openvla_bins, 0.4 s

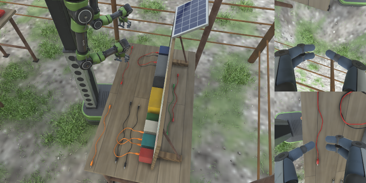R -123 -271 1739, 21 41 89, 98 -7 -19, 24, tips 0 -21 129, 12 20 131, -12 20 130. L -117 -658 1996, 18 42 89, -98 7 17, 25, tips 0 22 130, 12 -21 131, -12 -20 131. Base. Camera 2248, 0 -56 -83

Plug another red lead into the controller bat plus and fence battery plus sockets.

127 128 128 128 128 128 49 128 128 128 128 128 128 128 128 128 127 128 128 128 128 128 51 128 128 128 128 128 128 128 128 128 115 62 94
